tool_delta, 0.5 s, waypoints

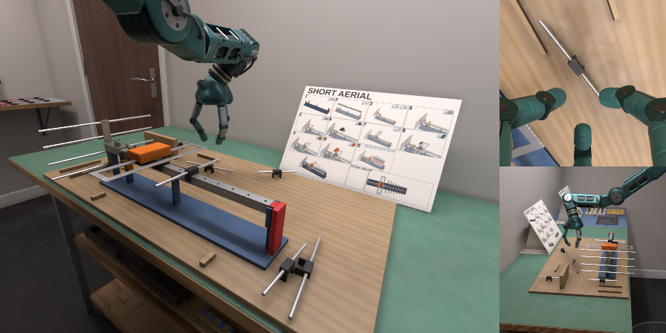R -90 188 669, 0 100 0, 100 0 4, 38, tips 0 -27 153, 24 14 153, -23 13 152. Base. Camera 315, 2 38 93, 100 -5 0

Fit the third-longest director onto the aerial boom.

R509480507500500487499t500500500i500500500m500500500 B500500500
